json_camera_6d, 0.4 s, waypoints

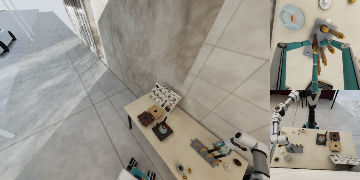R 776 548 844, 1 70 71, -87 35 -34, 35, tips 0 -24 200, 20 12 199, -21 12 199. Base. Camera 1150, -1 -70 -71
{"arm": {"position": [0.776, 0.548, 0.844], "rotation": [0.491, 0.617, -0.615, -0.871, 0.353, -0.341], "gripper": 0.035, "thumb": [0.000, -0.024, 0.200], "index": [0.020, 0.012, 0.199], "middle": [-0.021, 0.012, 0.199]}, "base": [0.000, 0.000, 0.000]}

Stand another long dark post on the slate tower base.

{"arm": {"position": [0.776, 0.552, 0.847], "rotation": [0.490, 0.618, -0.615, -0.872, 0.354, -0.339], "gripper": 0.029, "thumb": [0.000, -0.020, 0.200], "index": [0.017, 0.010, 0.199], "middle": [-0.018, 0.010, 0.199]}, "base": [0.000, 0.000, 0.000]}
